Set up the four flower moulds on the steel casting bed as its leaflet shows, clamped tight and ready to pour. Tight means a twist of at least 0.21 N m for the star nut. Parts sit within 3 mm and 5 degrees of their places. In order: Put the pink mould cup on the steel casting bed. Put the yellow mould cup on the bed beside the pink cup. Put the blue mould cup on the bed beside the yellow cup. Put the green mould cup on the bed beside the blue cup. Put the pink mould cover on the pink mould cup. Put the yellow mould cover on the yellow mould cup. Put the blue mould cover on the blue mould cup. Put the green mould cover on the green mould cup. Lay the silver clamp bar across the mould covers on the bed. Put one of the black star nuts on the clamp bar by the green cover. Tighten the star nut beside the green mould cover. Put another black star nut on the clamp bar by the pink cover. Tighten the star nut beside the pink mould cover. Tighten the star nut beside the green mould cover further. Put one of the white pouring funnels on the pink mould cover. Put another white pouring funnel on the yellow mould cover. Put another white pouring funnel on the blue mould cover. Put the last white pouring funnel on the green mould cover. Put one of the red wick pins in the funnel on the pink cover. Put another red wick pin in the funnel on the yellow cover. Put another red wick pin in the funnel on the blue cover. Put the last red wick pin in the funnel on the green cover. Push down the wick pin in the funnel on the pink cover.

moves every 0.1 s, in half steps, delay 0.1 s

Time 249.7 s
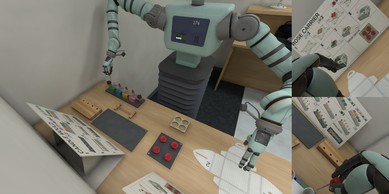C543 R433627450497600496441495419007t512528604i520548606m505548604e449525514 L586624302500600500556500583080t513510603i518411604m503411605e657586365

R504500505500498500500t501508498i499496498m500498500
Rt501507498
R501496503500500500500i499495499m500497499
Ri499495499m500498499
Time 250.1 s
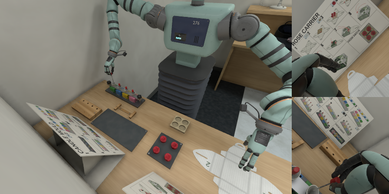C543 R434628450497600496442495419006t512529604i520548605m505548605e449525514 L585624302500600500556500583080t513510603i518411604m503411605e657586365

hold
R502500501t501504499
R502506501500500507500i499496498m500499499
R502512501503500514500t501503500
